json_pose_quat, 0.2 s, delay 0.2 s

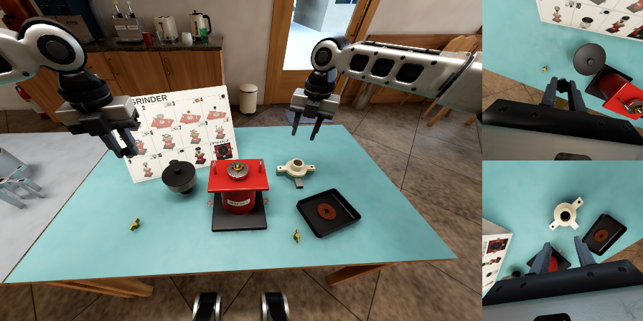R 526 -192 210, 0 0 -100, -44 -90 0, 44. L 406 274 246, 0 1 -100, 26 -97 -1, 21. Base. Head 0 46. Camera 121 0 506, 70 0 -72, 0 -100 0
{"right": {"position": [0.526, -0.192, 0.210], "rotation": [0.001, 0.974, -0.228, -0.001], "gripper": 0.044}, "left": {"position": [0.406, 0.274, 0.246], "rotation": [0.004, -0.992, -0.130, 0.000], "gripper": 0.021}, "base": [0.000, 0.000, 0.000], "head": [-0.001, 0.798]}

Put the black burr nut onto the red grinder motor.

{"right": {"position": [0.539, -0.215, 0.122], "rotation": [-0.001, 0.943, -0.332, 0.000]}, "left": {"position": [0.408, 0.172, 0.246], "rotation": [0.001, -0.986, -0.168, 0.001], "gripper": 0.000}}
